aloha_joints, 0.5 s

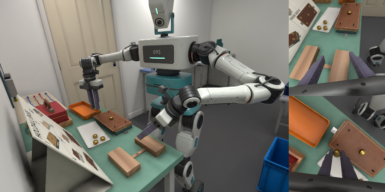R joints 76 59 -76 114 -96 95 -147, 418 -271 918, 1 0 -100, -33 94 0, 22. L joints 42 60 -51 112 -83 58 -44, 433 126 902, 12 -70 -71, -99 -17 0, 76. Torso joints 366. Base. Camera 874 517 1281, -71 -62 -34, -63 77 -7
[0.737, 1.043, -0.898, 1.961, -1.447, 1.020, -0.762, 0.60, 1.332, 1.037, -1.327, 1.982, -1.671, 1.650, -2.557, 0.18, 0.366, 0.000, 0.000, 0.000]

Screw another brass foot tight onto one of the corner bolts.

[0.736, 1.043, -0.899, 1.962, -1.448, 1.018, -0.761, 0.60, 1.331, 1.051, -1.327, 2.019, -1.668, 1.656, -2.911, 0.10, 0.366, 0.000, 0.000, 0.000]
